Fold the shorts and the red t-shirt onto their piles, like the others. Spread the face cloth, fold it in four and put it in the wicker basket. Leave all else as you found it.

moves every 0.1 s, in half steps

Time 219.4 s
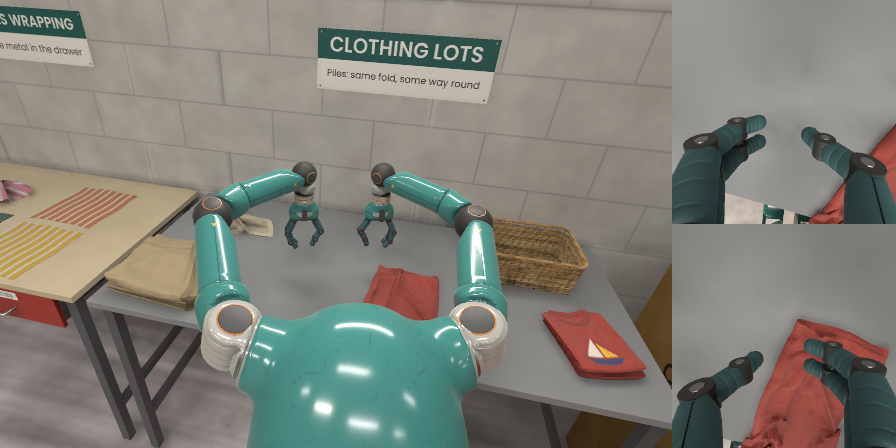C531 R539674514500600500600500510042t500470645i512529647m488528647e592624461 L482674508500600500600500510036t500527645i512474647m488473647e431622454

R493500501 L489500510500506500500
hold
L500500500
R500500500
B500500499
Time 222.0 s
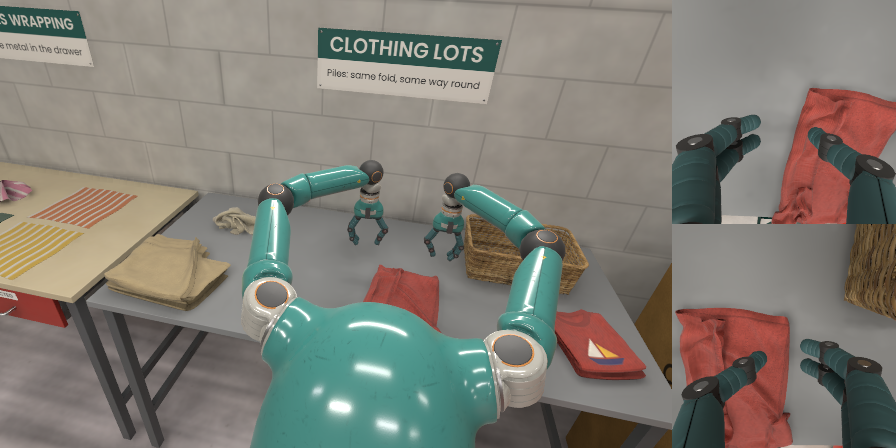C531 R591675501500600500599500487033t500474645i512525647m488524647e623624434 L532673512504600499599496485051t500535645i512467647m488467647e465622476

R498506504500468500500t500501500i500499500m500499500 L479490488496476485500
R498506504500468500500 L477488487496474485500
R498506504500468500500m500501500 L476488489495474487500
R498506504500470500500 L476488489495476487500
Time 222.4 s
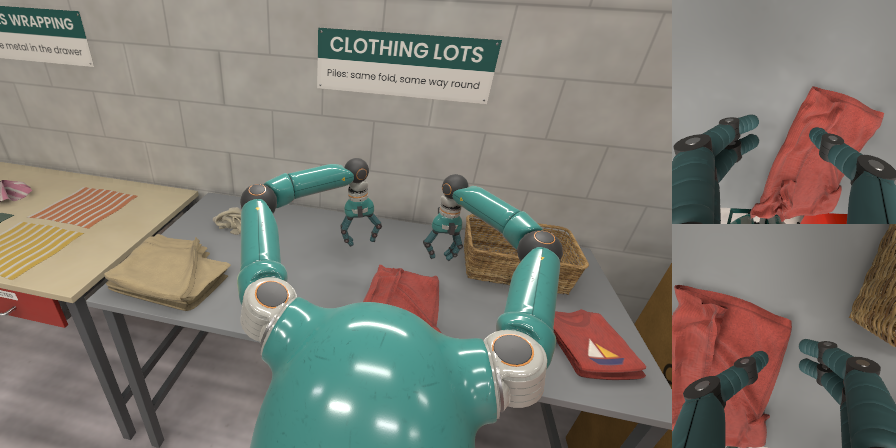C531 R590676502500600500599500511031t500475645i512524647m488523647e623626435 L528670510515599498599485505052t500535645i512466647m488466647e454622474

R498508504500470500500 L479490488496476485500
R498508504500468500500 L479490488496474485500
R498508504500468500500 L477488487495474487500
R498508504500470500500 L478488486495476487500
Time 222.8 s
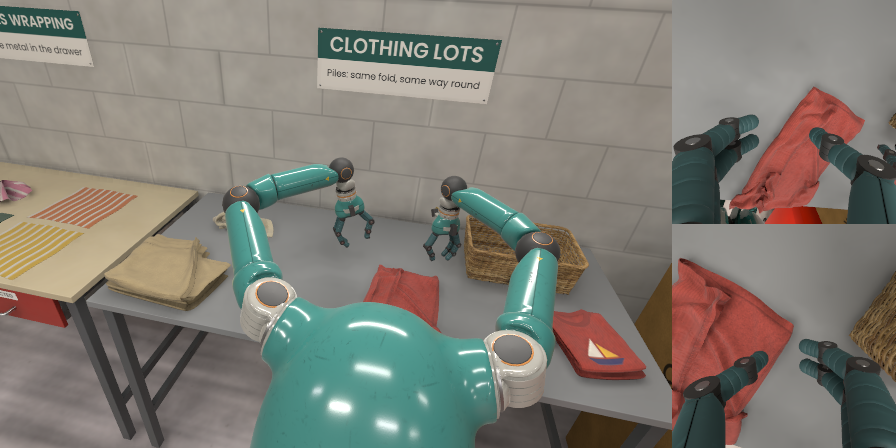C531 R590678502500600500594500535032t500475645i512524647m488524646e622627436 L523668507526597499594475524052t500535645i512466647m488466647e443622471

R499508502500470500500 L480488486496476485500
R499508502500470500500 L479488488496476485500
R498508504500468500500 L477488487495474487500
R498510504500468500500 L478488486495474487500
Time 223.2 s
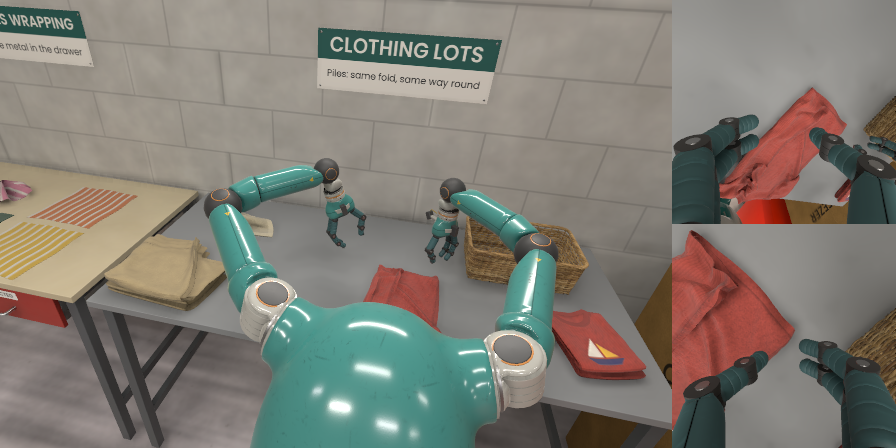C531 R589680503500600500583500556032t500475645i512524647m488524646e622628436 L519665504536593502584466542052t500535645i512466647m488466647e433622466

R501510503500472500500 L478488486493476486500
R501510503500476500500 L479488488489480486500
R501510503500478500500 L479488488483482488500
R501510503500482500500 L479488488479482488500
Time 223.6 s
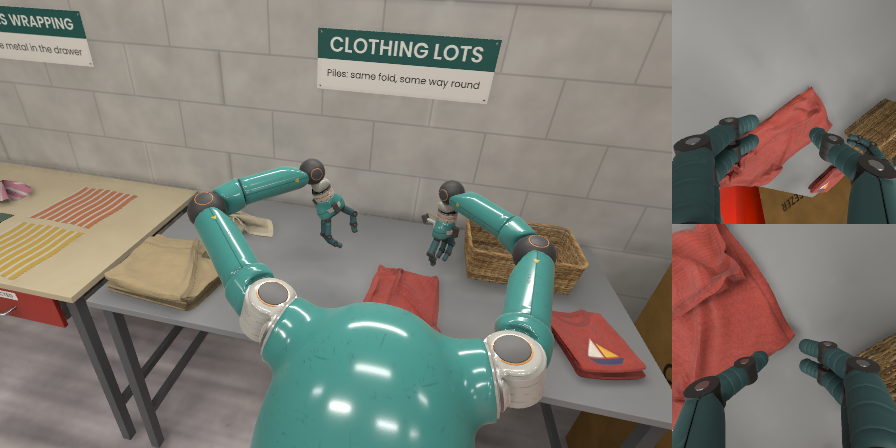C531 R589682504500600500570500571032t500475645i512524647m488524646e621630436 L514662501545589501572463558052t500535645i512466647m488466647e425622461

R501510503500482500500 L479488488477482487500
R501510503500482500500 L479488488477484487500
R501512503500482500500 L479488488477484487500
R499514502500484500500 L479488488477484487500
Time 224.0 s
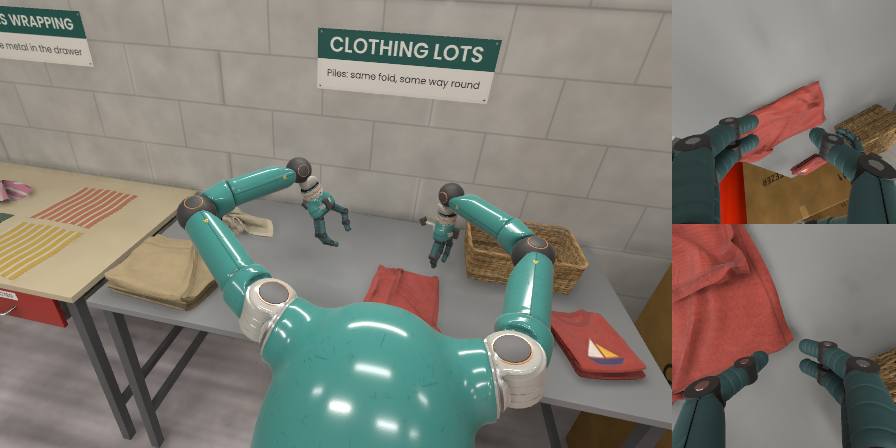C531 R590684504500600500560500580032t500475645i512524647m488524646e621631437 L510659498554584493560468573052t500535645i512466647m488466647e420623457

R499514502500484500500 L480488486477484487500
R501514503500482500500 L478488486477482487500
R501514503500482500500 L478488486477482487500
R499512502500482500500 L478488486475484487500
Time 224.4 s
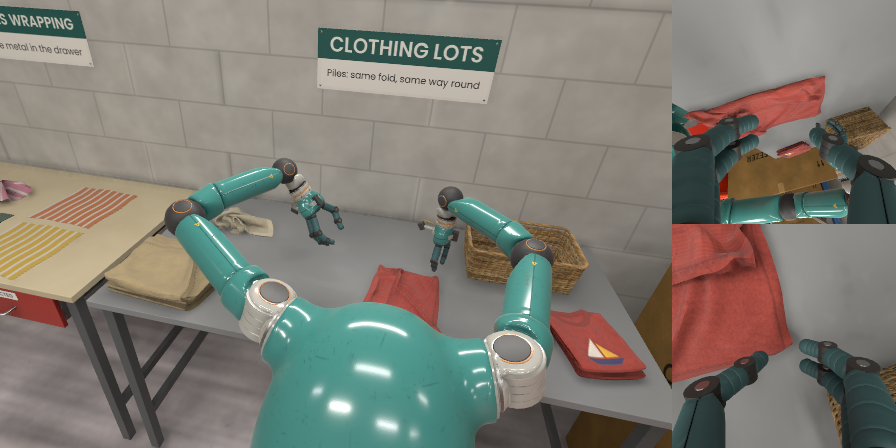C531 R590687505500600500549500587032t500475645i512524647m488524646e621633437 L505656495563576487547476585052t500535645i512466647m488466647e415623452

R501514503500482500500 L480488486478484486500
R501514503500482500500 L480488486478484486500
R502516501500482500500 L479488484477484487500
R502516501500484500500 L479488484477484487500
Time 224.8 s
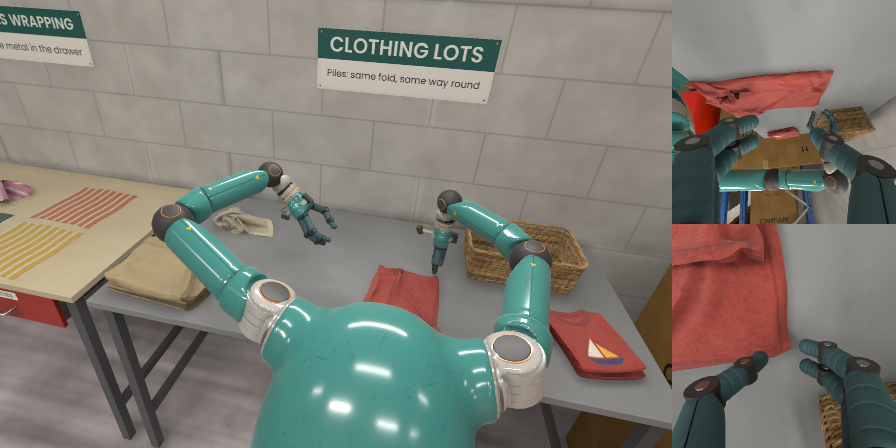C531 R590690505500600500536499593032t500475645i512524647m488524646e621635437 L501653492572567483534488593052t500535645i512466647m488466647e409623446

R499514502499486502500 L482490487479486488500
R499510502500488500500 L485492489483488490500
R501508503500490500500 L489494491487490494500
R502506501500492500500 L492496494491494496500
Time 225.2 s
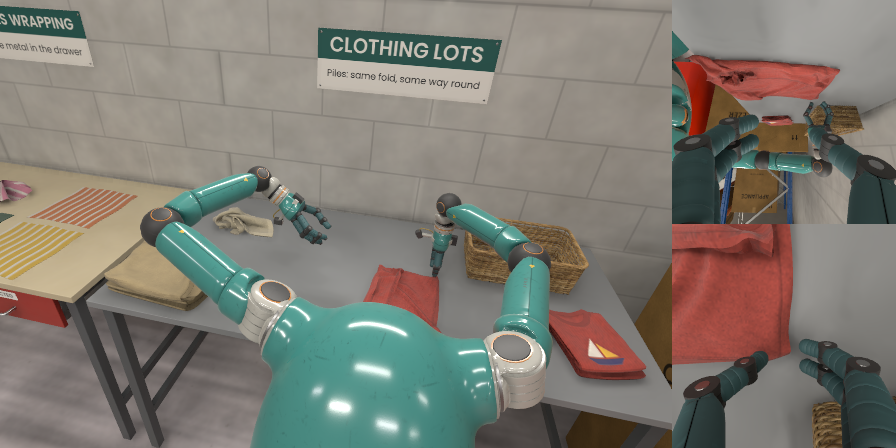C531 R590693506500600500527500596032t500475645i512524647m488524646e621636438 L498651489579559482524498597052t500535645i512466647m488466647e406622441

L496498498
hold
L500500500500500500500
hold
R500502500
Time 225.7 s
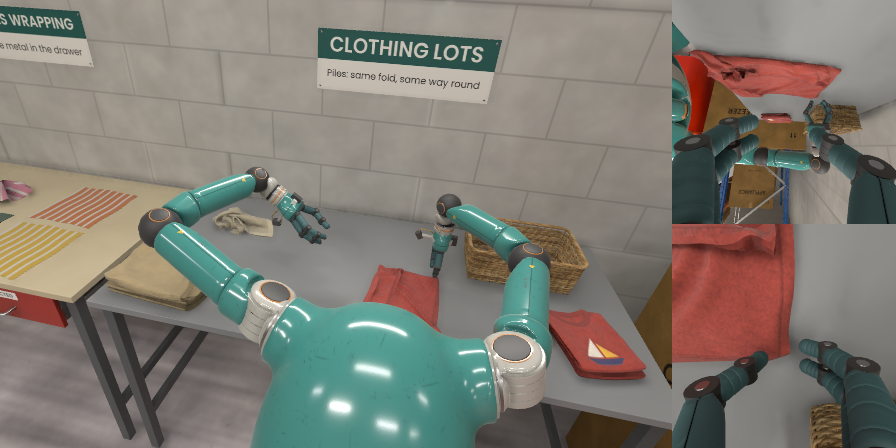C531 R590693506500600500526500597032t500475645i512524647m488524646e621636437 L497651489580557481523500597052t500535645i512466647m488466647e406622440

R498514499
R495526498
R493530497
R492528498
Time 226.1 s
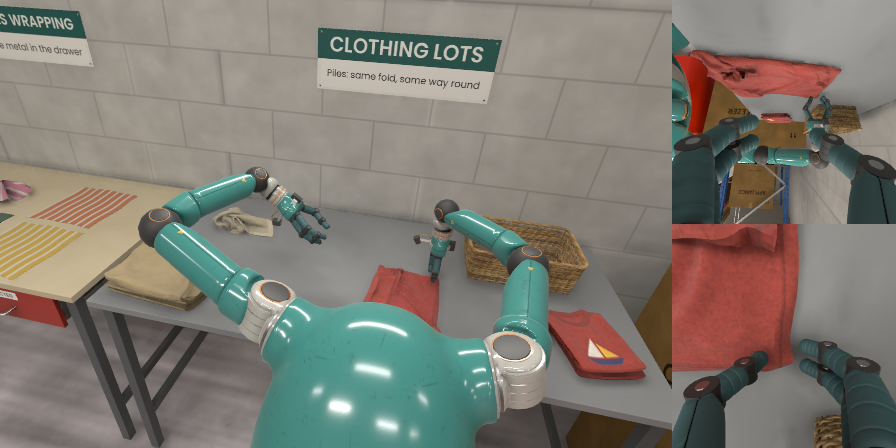C531 R589699505500600500526500597032t500475645i512524647m488524646e621639438 L497651489580558481523500597052t500535645i512466647m488466647e406622440

R496518500
hold
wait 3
R500502500
R500504500
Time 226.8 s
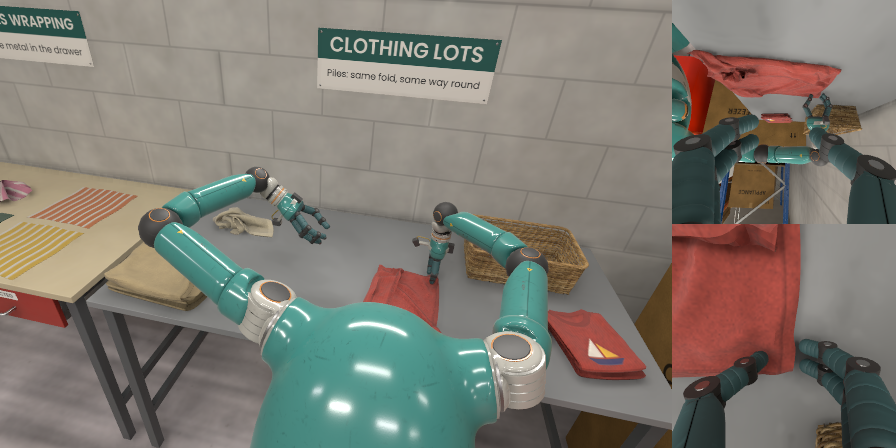C531 R589700505500600500526500597032t500475645i512524647m488524646e621640438 L497651489580558481523500597052t500535645i512466647m488466647e406622440

R500506500
R500506500
R500506500
R500506500
hold
R500506500
hold
hold
Rt500499501
R500506500
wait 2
Rt500504500i500494499m500495500
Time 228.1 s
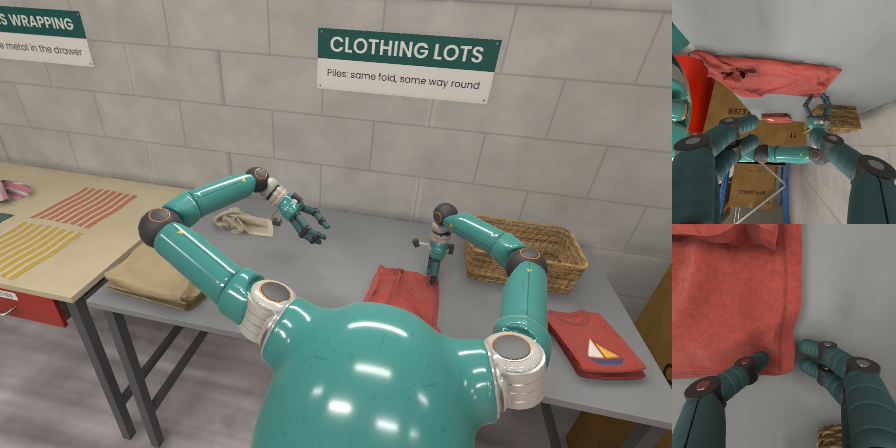C531 R589701505500600500526500597031t500476645i512524647m488524646e621640438 L497651489580558481523500597052t500535645i512466647m488466647e406622440

Ri500494500
Rt500505500
Rt500504500i500495500m500495500
Rt500504500i500495500m500495500
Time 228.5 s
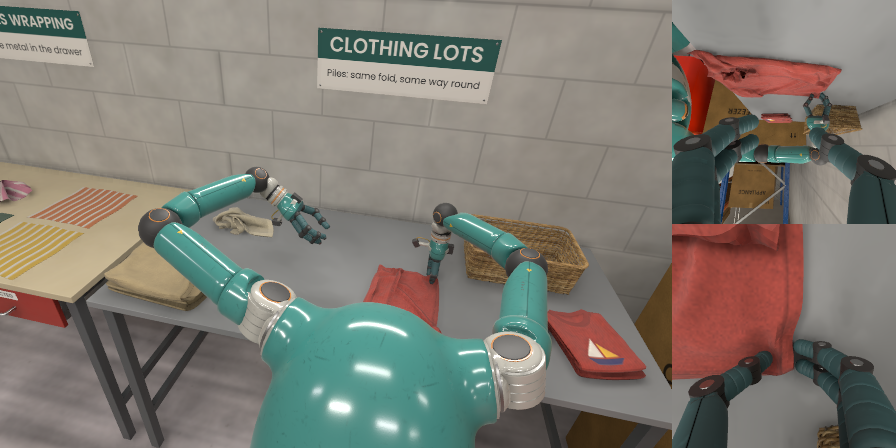C531 R589701505500600500526500597021t500480645i512518647m488519646e621640438 L497651489580558481523500597052t500535645i512466647m488466647e406622440

Rt500504500i500495500
Ri500495500m500495500
Rt500504501i500495500m500495500
Ri500495500m500495500
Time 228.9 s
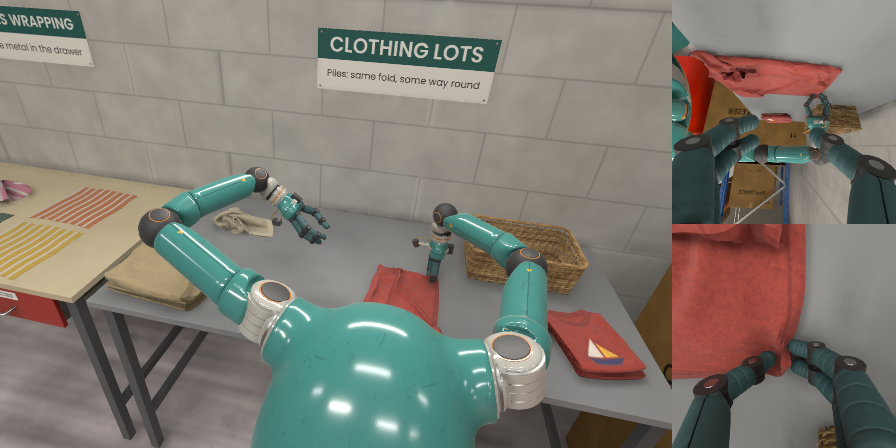C531 R589701505500600500526500597012t500484645i512512647m488513647e621640438 L497651489580558481523500597052t500535645i512466647m488466647e406622440

Rt500504501i500495500m500495500
Rt500504500i500495500m500495500
Rt500505500i500494500m500495500
Rt500505500i500494500m500495500
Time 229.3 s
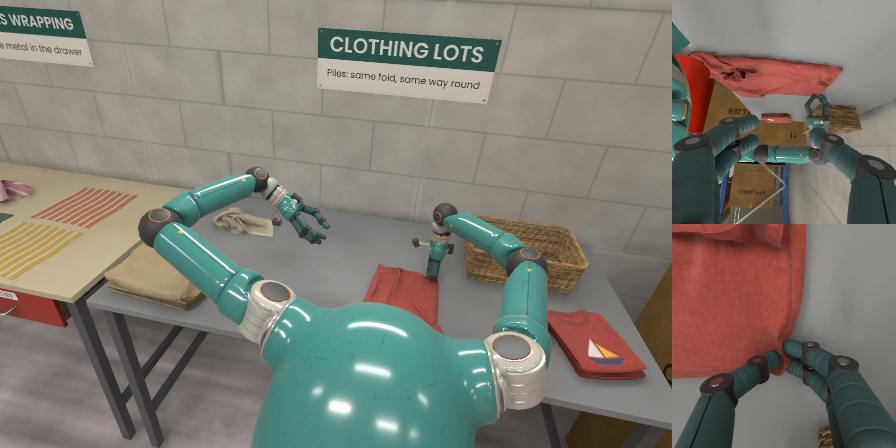C531 R588701505500600500526500597002t500488645i512507647m488508647e621640438 L497651489580558481523500597052t500535645i512466647m488466647e406622440

R502506501i500494499m500495500
Rt500499500i500494499m500495500
Rm500494500
Rt500511496i500491496m500492496
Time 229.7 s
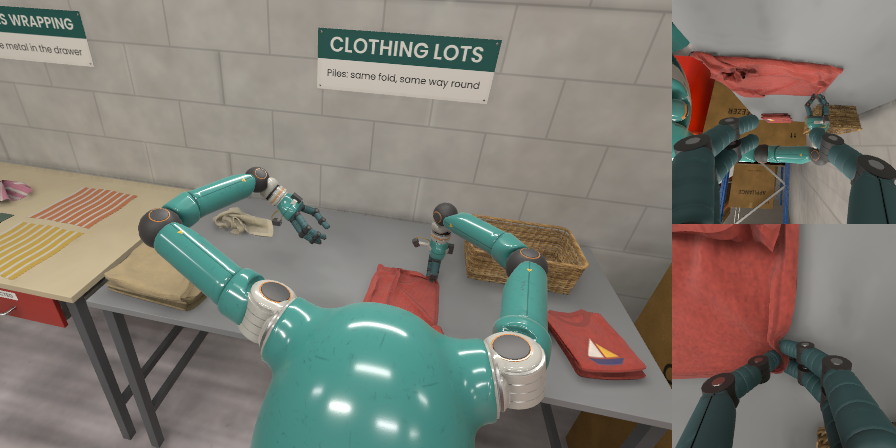C531 R589701505500600500526500597000t500488645i512503648m488504648e621640438 L497651489580558481523500597052t500535645i512466647m488466647e406622440

Rt500521490i500484491m500486491
Rt500528485i500479488m500481488
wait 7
R500508500
hold
R502506501
hold
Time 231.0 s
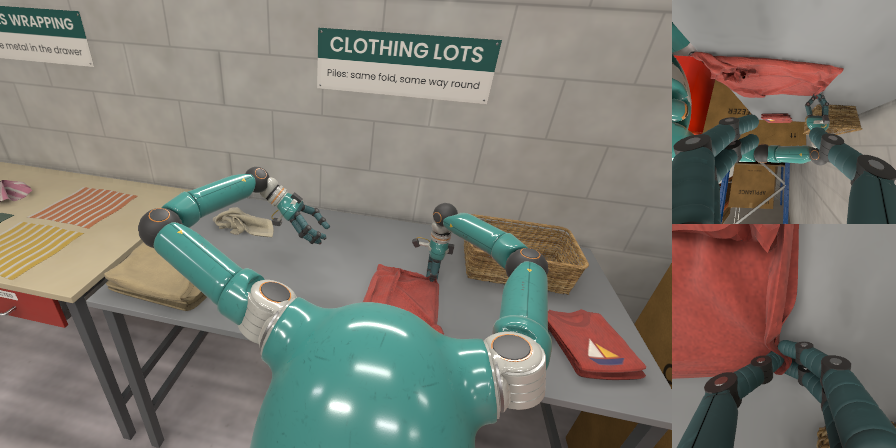C531 R589701505500600500526500597000t500492645i512502647m488504646e621640438 L497651489580558481523500597052t500535645i512466647m488466647e406622440

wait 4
R500508500
hold
hold
hold
R501492498
R499474497503500499500
R498448495505500498500
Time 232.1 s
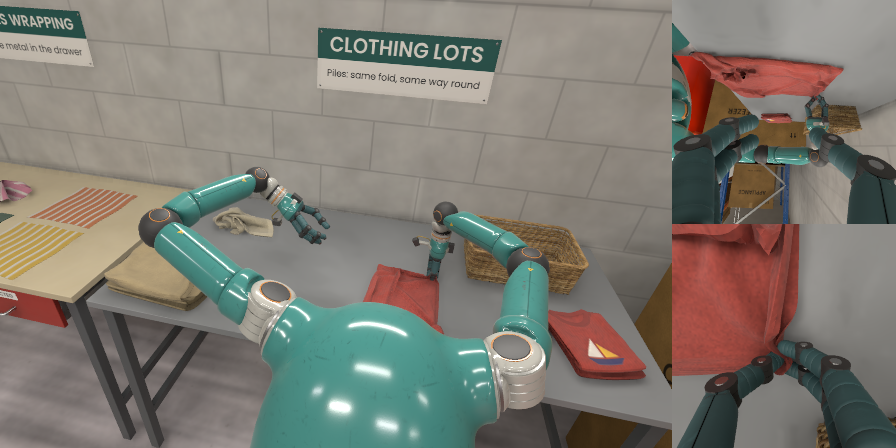C531 R588698505500600501526499597000t500492645i512502647m488504646e621639437 L497651489580558481523500597052t500535645i512466647m488466647e406622440

R497432492507500499500
R493428490509500500500
R492430488510500498500
R489430486511500496500
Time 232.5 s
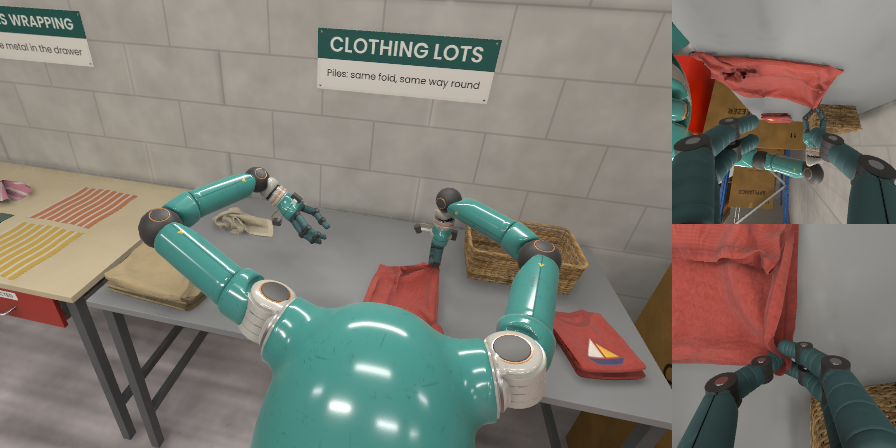C531 R587683503501600508525492596000t500492645i512502647m488504646e625631435 L497651489580557481523500597052t500535645i512466647m488466647e406622440

R485430484511500496500
R482432481512500497500
R481434478512500497500
R478434477512500499500
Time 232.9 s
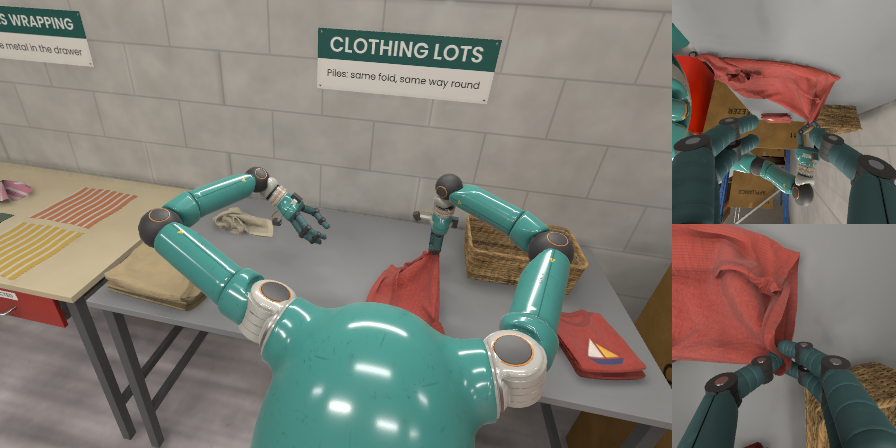C531 R584668499504598517525482595000t500492645i512502647m488504646e627623431 L497651489580557481523500597052t500535645i512466647m488466647e406622440

R478434477512500499500
R476434476512500497500
R475434478512500497500
R477434478512500497500
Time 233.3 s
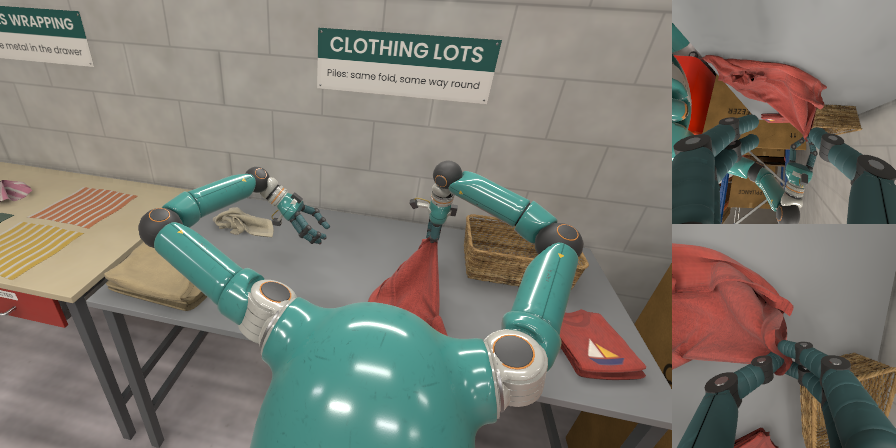C531 R578653494506596527525473593000t500492645i512502646m488504646e628616429 L497651489580557481523500597052t500535645i512466647m488466647e406622440

R479434479511500496500e492460488
R480434482512500499500e490460489
R481432485512500499500e490464489
R482432485512502497500e488464488
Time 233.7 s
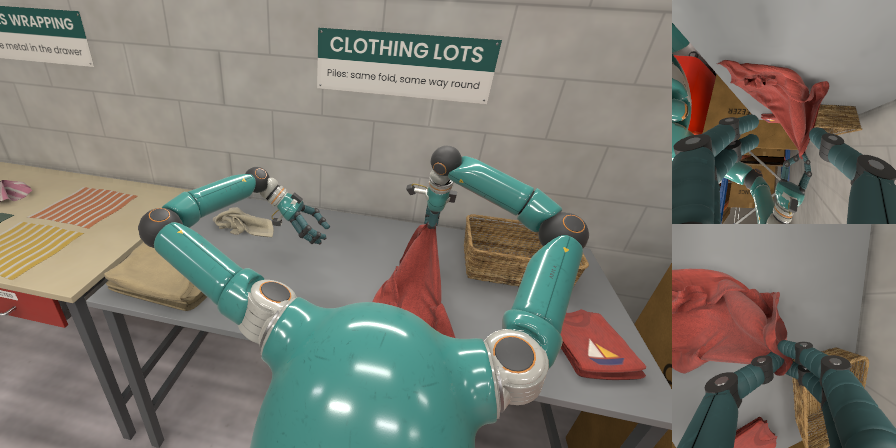C531 R574639490508593535524464590000t500492645i512502646m488504646e626607426 L497651489580558481523500597052t500535645i512466647m488466647e406622440

R484430486515500496500
R484432486517500497500
R486430487517500497500
R485430489518500495500
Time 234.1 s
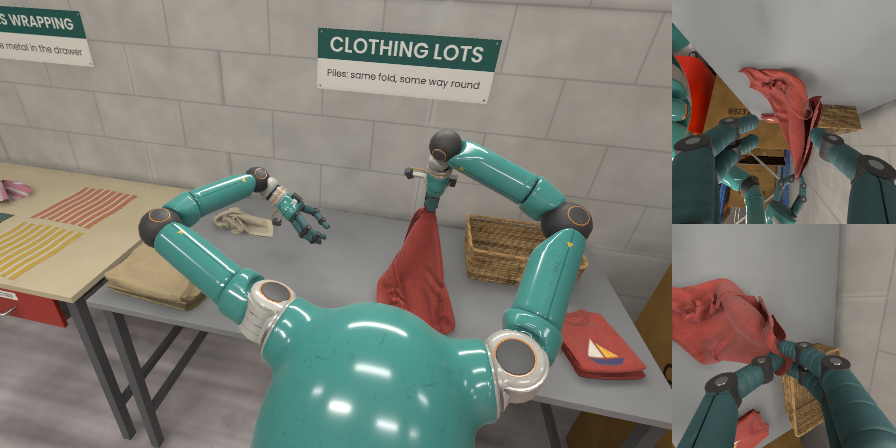C531 R571623487510588546523453585000t500492645i512502646m488504646e623600423 L497651489580558481523500597052t500535645i512466647m488466647e406622440

R485432489518500495500
R485432489517500497500
R485430489517500497500
R487430490517500497500
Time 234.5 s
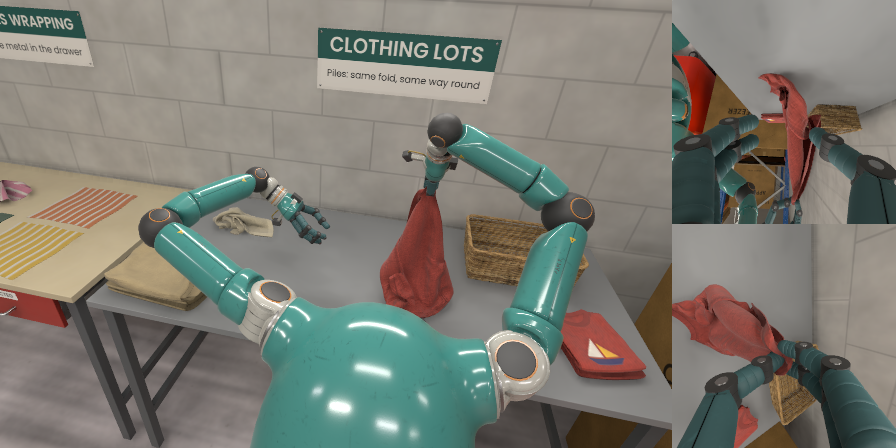C531 R567608484513581557522441578000t500492645i512502646m488504646e620593420 L497651489580558481523500597052t500535645i512466647m488466647e406622440

R487430490515500496500
R489430491518500495500
R488428492518500495500
R488428492517500497500
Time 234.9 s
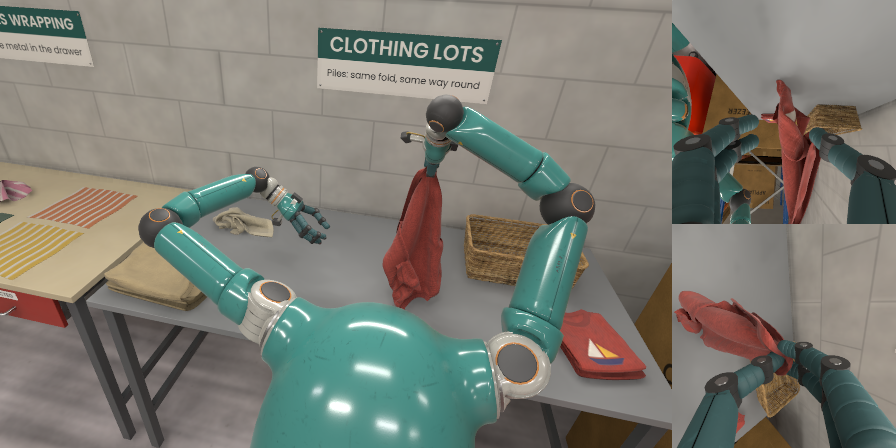C531 R565592483516572567519431570000t500492645i512501646m488504646e615586417 L497651489580558481523500597052t500535645i512466647m488466647e406622440

R490430493517500497500
R492440494515500496500
R494448495512500497500
R495460498510500498500
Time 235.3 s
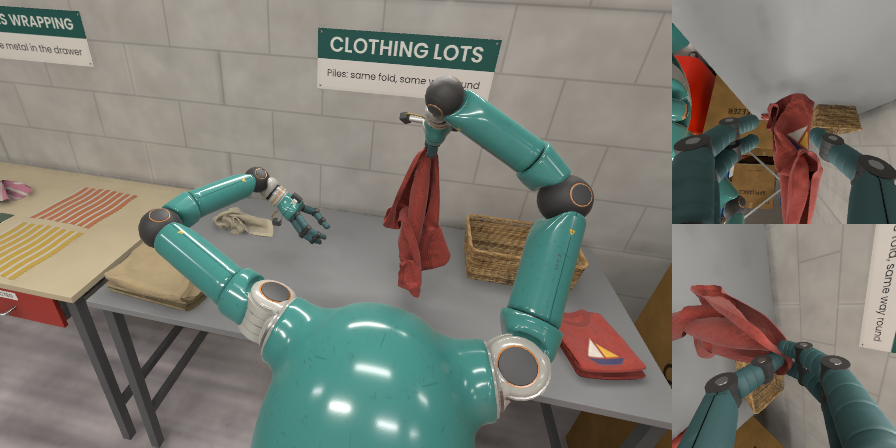C531 R563578481517564575518424562000t500492645i512501646m488504646e611581414 L497651489580558481523500597052t500535645i512466647m488466647e406622440

R496472498507500499500
R498486499
hold
hold
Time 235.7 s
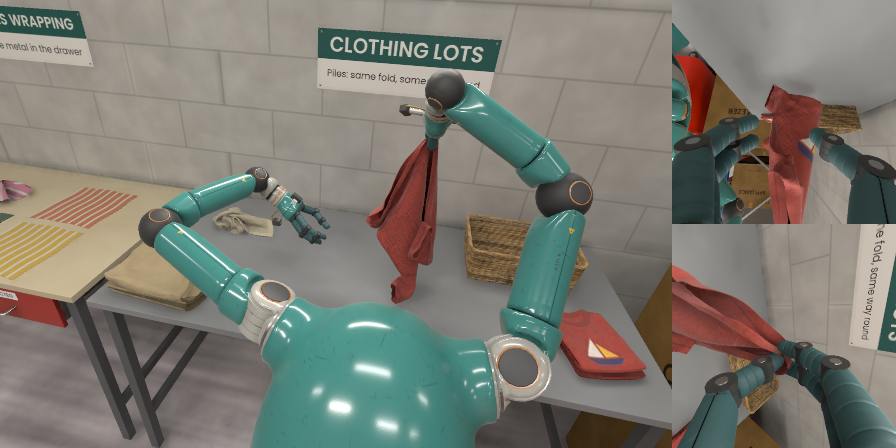C531 R562574481517562576517422560000t500492645i512501646m488504646e610580413 L497651489580558481523500597052t500535645i512466647m488466647e406622440

hold
hold
hold
hold
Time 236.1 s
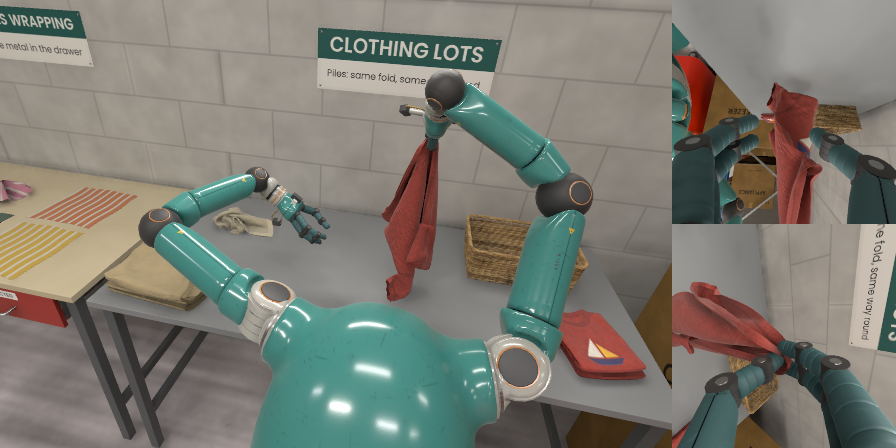C531 R562574481517562577517422560000t500492645i512501646m488504646e610580413 L497651489580558481523500597052t500535645i512466647m488466647e406622440

hold
hold
hold
hold
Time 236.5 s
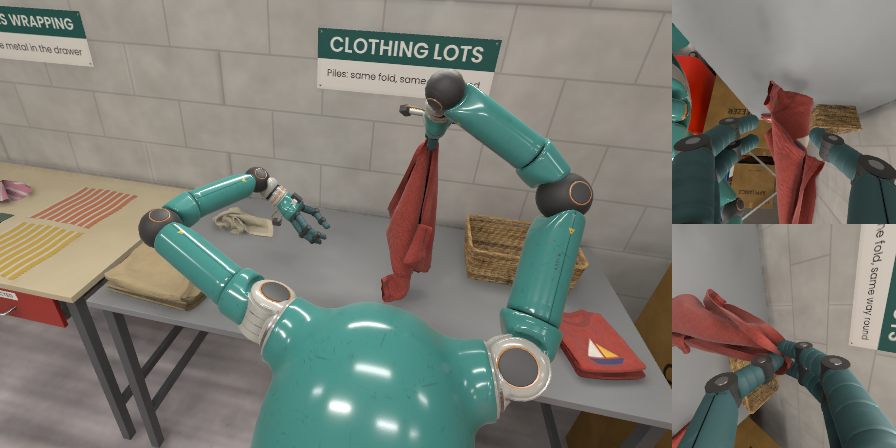C531 R562574481517562577517422560000t500492645i512501646m488504646e610580413 L497651489580558481523500597052t500535645i512466647m488466647e406622440

hold
hold
hold
hold
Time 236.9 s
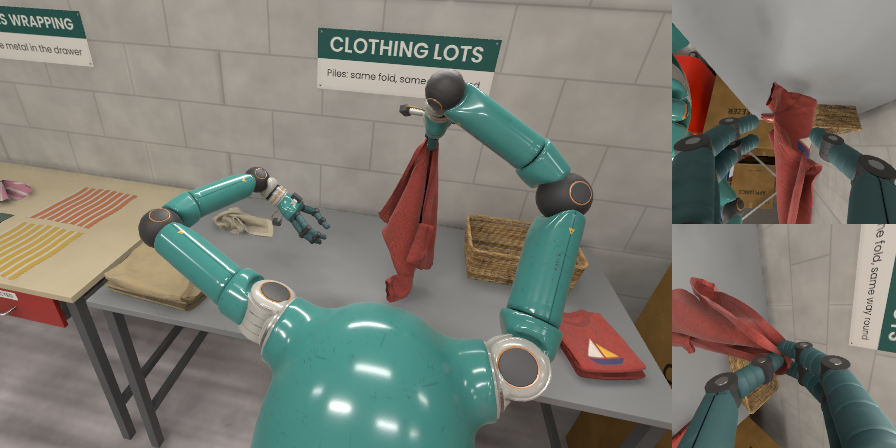C531 R563574481517562577517422560000t500492645i512501646m488504646e610580413 L497651489580558481523500597052t500535645i512466647m488466647e406622440

hold
hold
hold
hold
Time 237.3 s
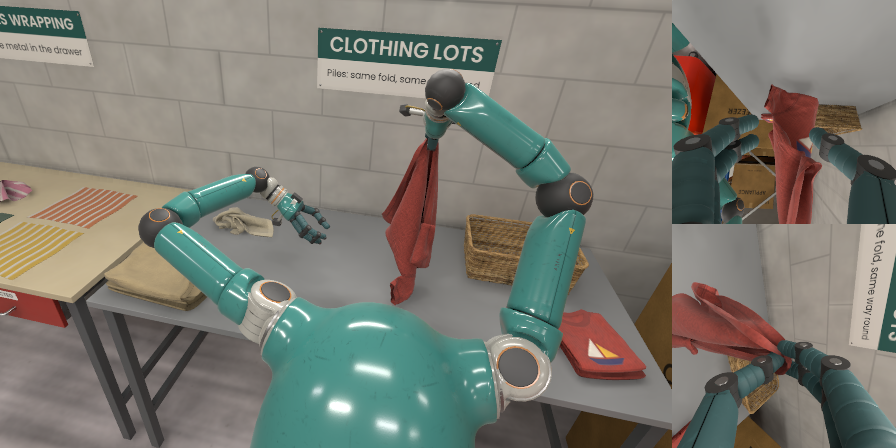C531 R563574481517562577517422560000t500492645i512501646m488504646e610580413 L497651489580558481523500597052t500535645i512466647m488466647e406622440

hold
hold
hold
hold
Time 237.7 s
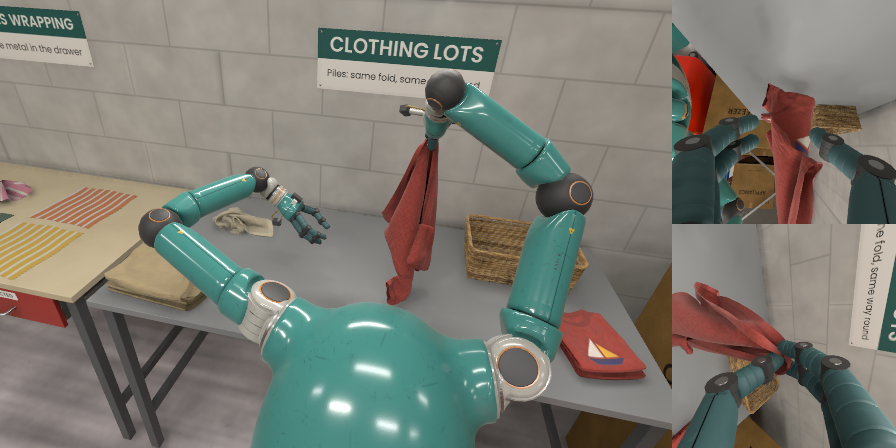C531 R562574481517562577517422560000t500492645i512501646m488504646e610580413 L497651489580558481523500597052t500535645i512466647m488466647e406622440

hold
hold
hold
hold
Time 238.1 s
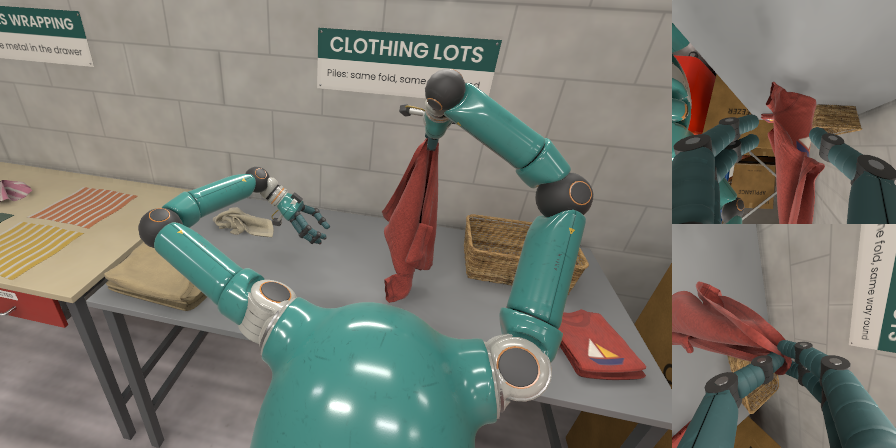C531 R562574481517562577517422560000t500492645i512501646m488504646e610580413 L497651489580558481523500597052t500535645i512466647m488466647e406622440

hold
hold
hold
hold
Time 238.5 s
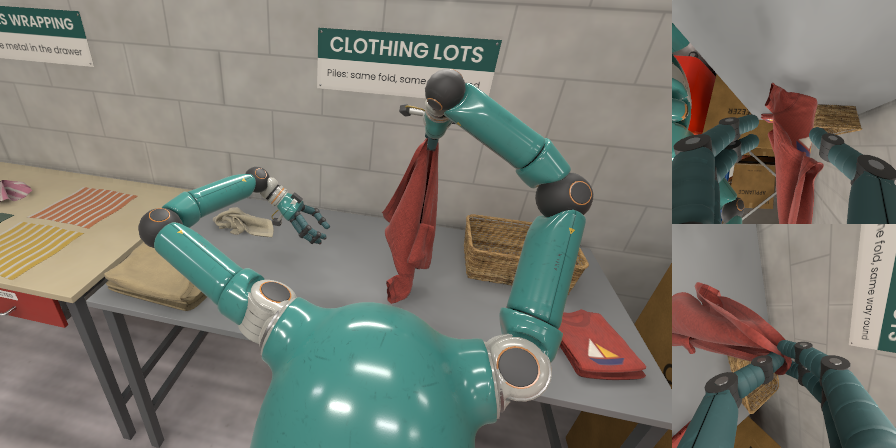C531 R562574481517562577517422560000t500492645i512501646m488504646e610580413 L497651489580558481523500597052t500535645i512466647m488466647e406622440

hold
hold
hold
L508488510499502497500
